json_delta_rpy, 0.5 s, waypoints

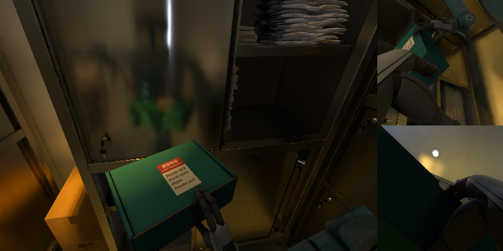R 358 -240 211, 99 -1 12, -12 1 99, 96, tips 16 -11 122, 21 113 119, 4 104 126. L 318 123 304, 17 1 -99, -2 100 1, 96, tips 16 12 123, 21 -106 124, 4 -107 125. Base. Head -34 29. Camera 115 -48 621, 72 -50 -48, -57 -82 0

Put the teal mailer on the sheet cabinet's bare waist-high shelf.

{"right": {"position": {"x": 0.2, "y": -2.9, "z": -0.2}, "rotation": {"roll": 0.2, "pitch": -0.4, "yaw": 0.0}, "grip": 0.93, "thumb": {"thumb_x": -0.7, "thumb_y": 17.8, "thumb_z": 3.2}, "index": {"index_x": -0.3, "index_y": -7.7, "index_z": 3.0}, "middle": {"middle_x": 0.1, "middle_y": -10.1, "middle_z": 1.5}}, "left": {"position": {"x": 0.1, "y": -3.1, "z": 0.3}, "rotation": {"roll": 0.2, "pitch": 0.0, "yaw": 0.0}, "thumb": {"thumb_x": 0.5, "thumb_y": 0.1, "thumb_z": 0.0}, "index": {"index_x": -0.1, "index_y": -0.1, "index_z": 0.0}, "middle": {"middle_x": 0.0, "middle_y": 0.8, "middle_z": -0.4}}, "base": {"forward": 18.3, "left": -114.7, "turn_left": -9.1}}
